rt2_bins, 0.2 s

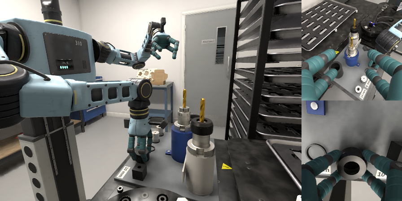R 429 -57 31, 0 0 -100, 11 -99 0, 30, tips 19 -23 130, 19 24 131, -19 22 131, -19 -22 130. L 468 149 367, 44 -70 -56, -85 -53 0, 49, tips 19 32 131, 19 -33 131, -19 -33 131, -19 32 131. Base. Camera 626 -464 325, -35 91 -24, 94 35 -4

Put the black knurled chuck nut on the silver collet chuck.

0 128 128 138 128 128 126 220 128 129 128 128 126 126 128 126 126 128 129 127 128 128 128 128 128 128 144 128 128 128 128 128 128 128 128 128 128 128 128 128 128 128
